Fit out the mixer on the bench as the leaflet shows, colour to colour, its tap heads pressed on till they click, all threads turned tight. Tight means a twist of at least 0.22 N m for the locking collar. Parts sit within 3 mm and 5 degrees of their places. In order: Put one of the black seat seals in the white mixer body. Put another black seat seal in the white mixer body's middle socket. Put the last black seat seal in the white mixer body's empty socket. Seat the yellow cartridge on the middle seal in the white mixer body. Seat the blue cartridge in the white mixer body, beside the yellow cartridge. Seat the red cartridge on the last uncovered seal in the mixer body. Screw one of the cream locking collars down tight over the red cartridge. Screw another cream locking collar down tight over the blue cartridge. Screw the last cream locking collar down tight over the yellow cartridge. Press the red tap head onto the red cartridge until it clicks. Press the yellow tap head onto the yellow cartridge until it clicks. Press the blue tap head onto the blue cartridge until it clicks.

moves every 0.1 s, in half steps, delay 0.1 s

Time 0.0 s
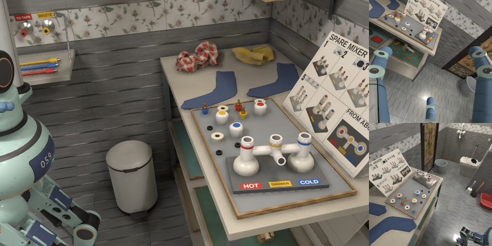C533 R406581377588541522523503403142t500418647i571541647m429541647e365498426

hold
B504500501
B515499503
B530498506
B543498510
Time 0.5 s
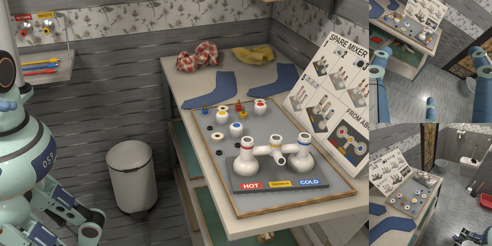C533 R412581377588541523524503403142t500418647i571541647m429541647e372498425

B552498512
B558497513
B559497512
B555497512
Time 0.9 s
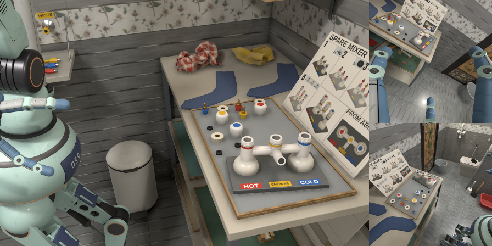C533 R440581375587541526528503404142t500418647i571541647m429541647e397498423

B546498510
B534498508
B521499505
hold
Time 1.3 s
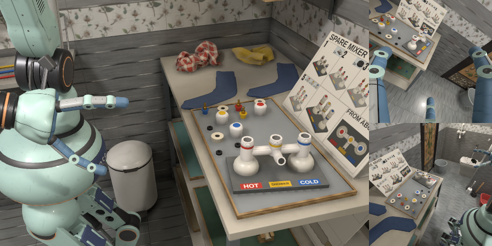C533 R459582375586542529530503405142t500418647i571541647m429541647e414498421

hold
hold
hold
hold
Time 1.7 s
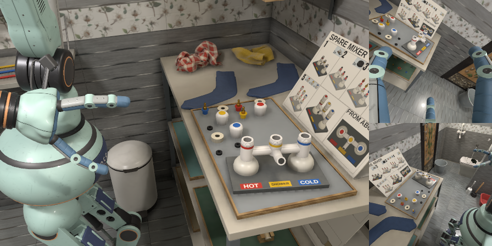C533 R458581375587541528530503405142t500418647i571541647m429541647e414498421

hold
hold
hold
hold
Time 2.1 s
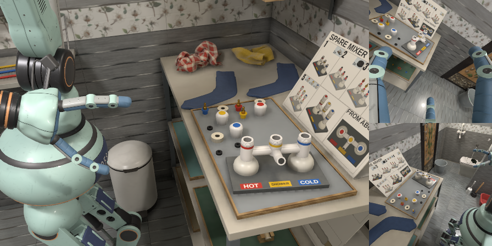C533 R458581375586541528530503405142t500418647i571541647m429541647e414498421

hold
hold
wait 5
R504504505501498502500t500502500i498499500m502499500
R510510511500494504500t500512500i490494500m510494500
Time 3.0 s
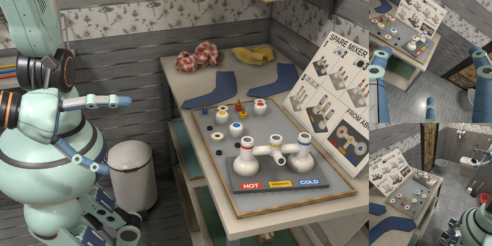C533 R458581375586541529530503405142t500418647i571541647m429541647e414498421

R520522519500486509500
R527532529500480513500t500511500i491495500m509495500
R534540539500476518500t500507499i491495499m509495499
R537544546498472519500t500506500i491495500m509495500
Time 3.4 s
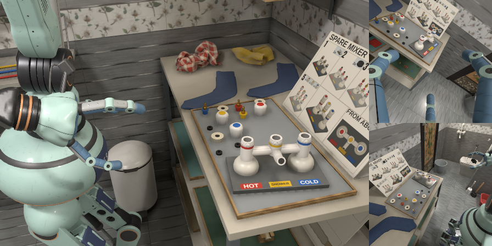C533 R463587381579548538541506409122t500431647i560535647m440535647e416498421

R536546549496468520500t500505500i491495500m509495500
R533546551494468520500t500506500i490494500m510494500
R530544550493468519500t500507500i490494500m510494500
R528542549493468519500t500508500i490494500m510494500
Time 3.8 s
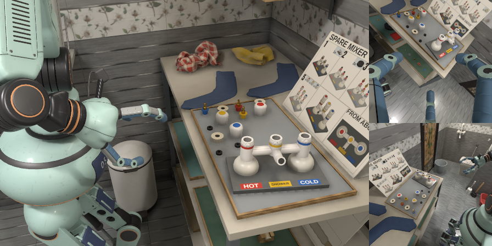C533 R471599393558561554562511422097t500440647i547527647m453527647e424500420

R525542548491468518500t500508500i490494498m510494498
R524542546490468516500t500508500i490494494m510494494
R522540547489468514500t500508500i490494491m510494491
R521538545489468514500t500508500i488494488m512494488
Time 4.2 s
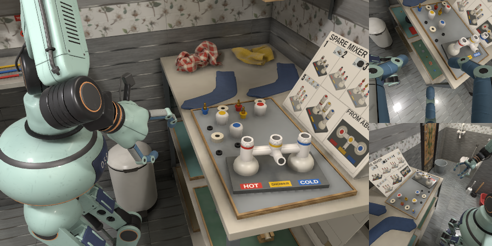C533 R475607403538570561576514436074t500448647i536521643m464521643e429501421

R519536544486468513500t500511495i490494491m510494491
R518534542485466511500t500512491i490495494m510495494
R520532542486466509500t500512489i492495498m508495498
R519532540486468507500t500513490i495497499m505497499
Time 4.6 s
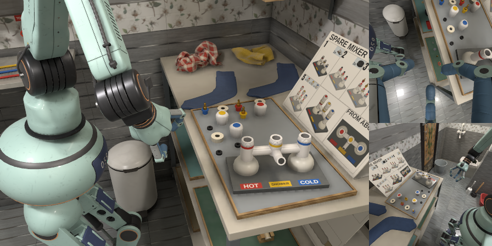C533 R480616413513580559589517458044t500463639i523513633m477513633e438503425

R519530540486468507500t500510494i496497500m504497500
R520528542485466505500t500507497i497498500m503498500
R521528541484466503500t500505499
R523526540485466501500t500504500
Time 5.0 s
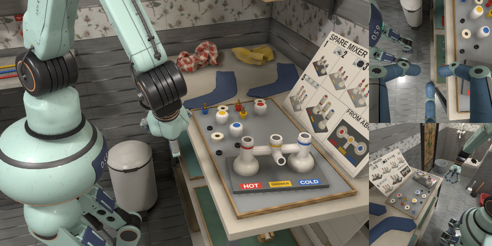C533 R483622421497586552596517477031t500473633i519511633m481511633e442504428

R523524540485466501500t500505500
R523524540484466499500t500504499i498499499m502499499
R524522542485468496500t500507496i492495495m508495495
R526522545487466495500t500502498i497498498m503498498
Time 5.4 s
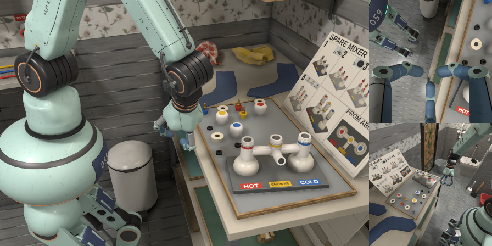C533 R489629430484592537599515504023t500479632i516509632m484509632e449506435

R527520547487466495500t500500501i502501501m499501501
R527518547486466493500
R528518549488466493500
R529518553489466492500i501501501m498501501
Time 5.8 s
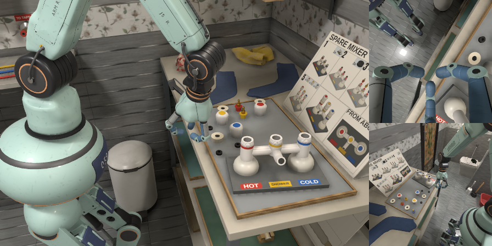C533 R494633439480595524596513525023t500480632i517510632m484509632e452507441

R528516555490468489500
R527516558490466489500
R527518562490466489500
R527518567491466486500
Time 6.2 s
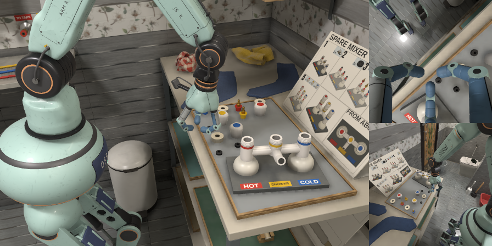C533 R500636451483598511587510548025t500480633i518510633m482510632e456508448

R526518569493466486500
R523518573496466486500
R521520577496466486500
R519520577498468486500
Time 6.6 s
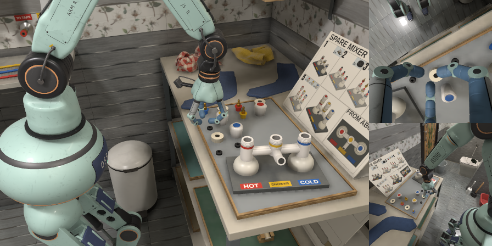C533 R506641466490600503573505569025t500480633i518510633m482510632e458510457

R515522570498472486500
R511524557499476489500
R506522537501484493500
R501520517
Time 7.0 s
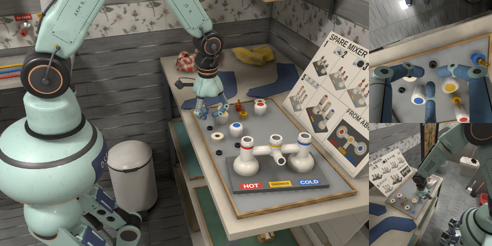C533 R510646480499600500557501582025t500480633i518510633m482510632e461513465

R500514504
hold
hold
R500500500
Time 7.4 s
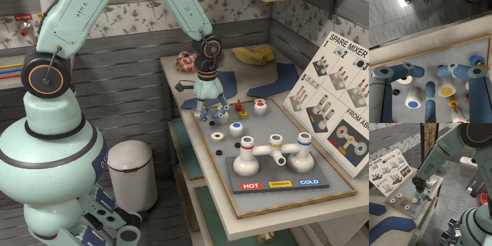C533 R510648481500600500556500583025t500480633i518510633m482510632e462514466

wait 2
R500490500
R501478502500504500500
R503468507500526500500
R509464514500550500500
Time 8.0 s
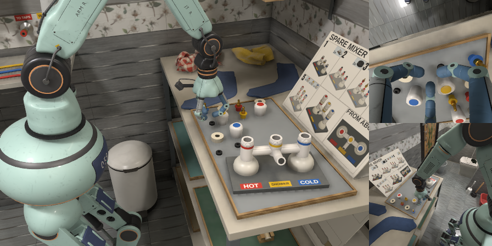C533 R510646482500600500557500582025t500480633i518510633m482510632e461513466

R511474519500574500500
R513492523498588501500
R513516523498582501500
R510532517500564500500
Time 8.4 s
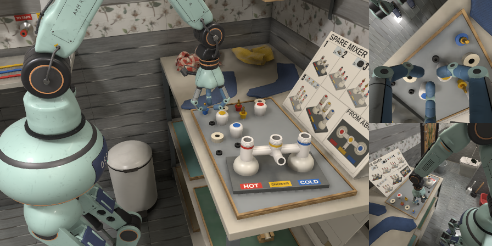C533 R512640485500600500590500543025t500480633i518510633m482510632e459512467

R506534508502538499500
R502526504500514500500
R498516501
hold
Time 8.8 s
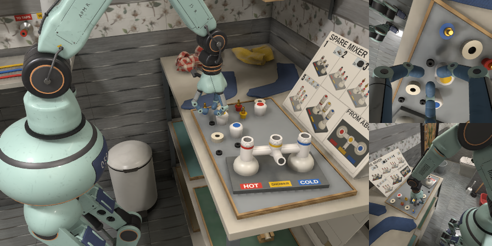C533 R514647488500600500599500513025t500480633i518510633m482510632e464516469

R500502500
hold
hold
hold
R497516499
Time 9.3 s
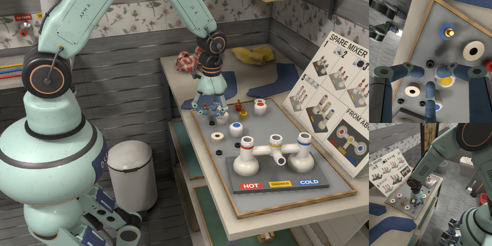C533 R514648488500600500599500513025t500480633i518510633m482510632e464517470

R497532499
R500538500
R500534500
R500526500
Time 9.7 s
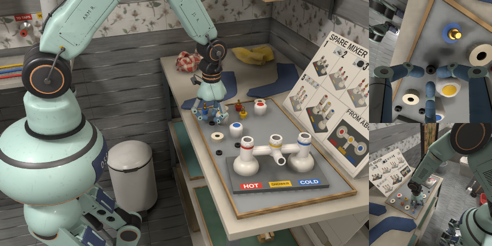C533 R513654488499600500599501513025t500480633i518510633m482510632e467520471

R500518500
R500510500
R500506500
hold
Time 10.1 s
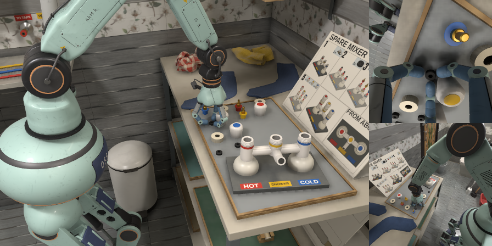C533 R513658488500600500599500513025t500480633i518510633m482510632e469522471

hold
Rt500505500i496498500m504498500
hold
Rt500505500i496497500m504498500
Rt500504500i496497500m504498500
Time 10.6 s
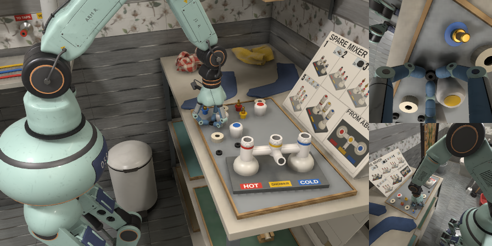C533 R513658488500600500599500513019t500483633i515509633m485509633e470523471

Rt500504500i496497500m504497500
Rt500500499i499499499m501499499
Rt500501498i496498497m504498497
hold
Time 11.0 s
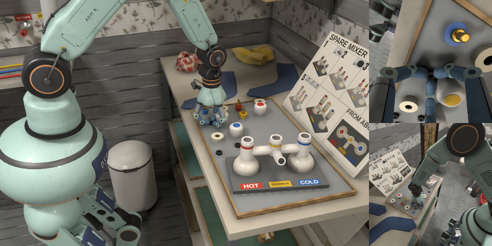C533 R513658488500600500599500513014t500485633i513507634m487508634e469522471

Rt500503498i495498497
Rt500503499m504498498
Ri496498498
hold
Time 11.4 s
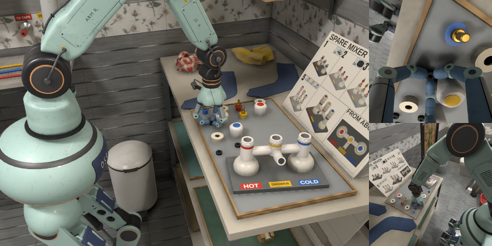C533 R513658488500600500599500513014t500485632i513507632m487507632e469523471

hold
R500494500
R500486500
R500474500
R501462497
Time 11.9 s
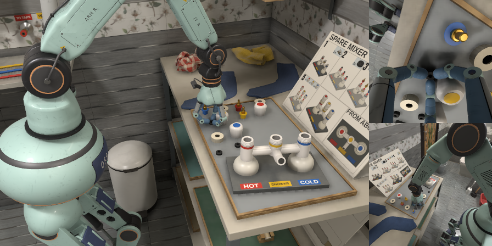C533 R513656488500600500599500513013t500485632i513507633m487507632e468521471

R501448493
R505434487
R511428468
R517430448500500500500
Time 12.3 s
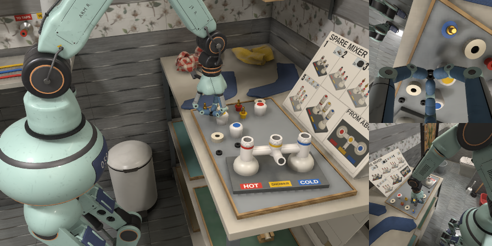C533 R514645486500600500599500513013t500485632i513507633m487507632e463515468

R521438432
R525446422
R527456417500500500500
R528462414
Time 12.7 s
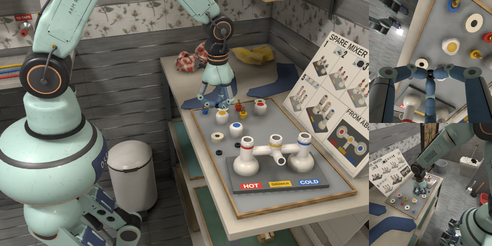C533 R518631472500600500599500513013t500485632i513507633m487507632e456509460

R529466411
R530468409
R530474409
R530478409
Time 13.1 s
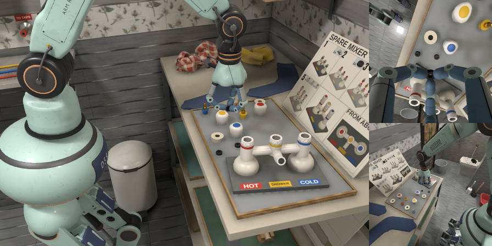C533 R524623453500600501599500513013t500485632i513507633m487507632e455508453

R530482409
R527486412
R524502424
R518518445
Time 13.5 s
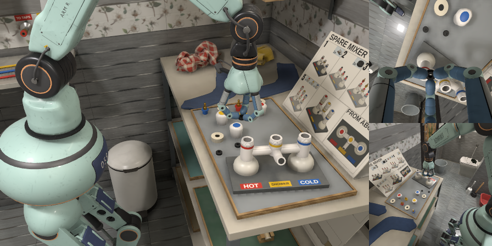C533 R531619431500600500599500513013t500485632i513507633m487507632e459511444

R510524469
R504522489
R500514500
R499506503
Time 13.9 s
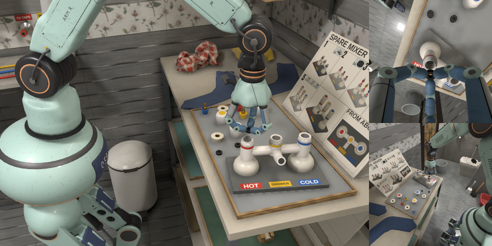C533 R533624425500600500599500513013t500485632i513507633m487507632e462514442

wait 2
R500500500
hold
R500502500i497497498
R498510501
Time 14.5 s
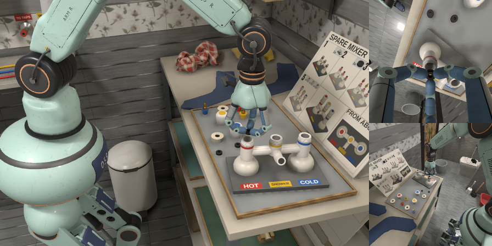C533 R532624425500600500599500513013t500485632i513507633m487507632e462514442

R496518502
R496520502
R498518501
R500514500
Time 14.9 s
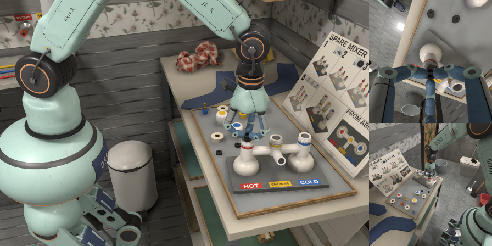C533 R532628425500600500599500513013t500485633i513507633m487507632e463515442

R500512500
R500508500
R500506500
R500504500
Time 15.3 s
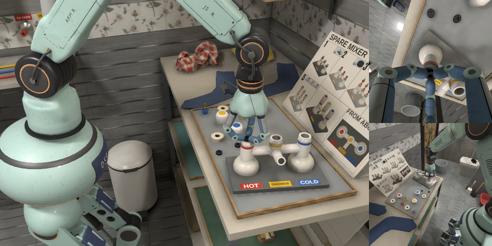C533 R532630425500600500599500513013t500485633i513507633m487507632e464516441

hold
hold
Rt500502499i497498498m502498499
Rt500501500i499499500m501499500
Rt500499500i501501500m499501500
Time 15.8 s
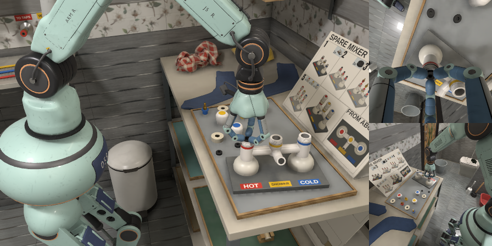C533 R532631425500600500599500513013t500485633i513507633m487507633e464516441

Rt500496500i503502500m497502500
Rt500494500i505503500m495503500
hold
Ri503502500
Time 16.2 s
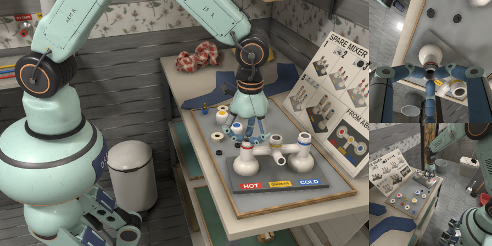C533 R532631425500600500599500513020t500481633i516509633m484509633e464516441

hold
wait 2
R500492500500502500500
R497484504500506500500
R485484520500524500500
